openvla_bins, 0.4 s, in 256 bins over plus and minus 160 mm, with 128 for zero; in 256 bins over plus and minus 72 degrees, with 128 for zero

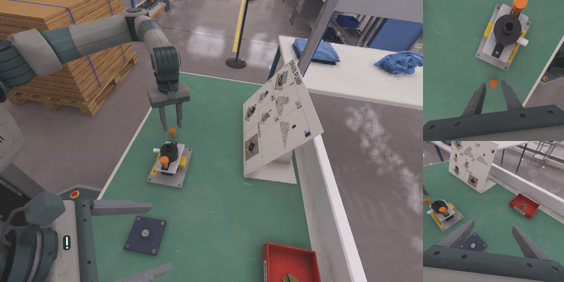R -113 183 366, 57 25 78, 46 69 -56, 110. L -151 -59 736, -8 66 75, -91 27 -33, 45. Base. Camera 590, 8 -66 -75

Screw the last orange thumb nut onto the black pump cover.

128 128 128 128 128 128 219 127 136 137 128 128 128 89 128 128 128
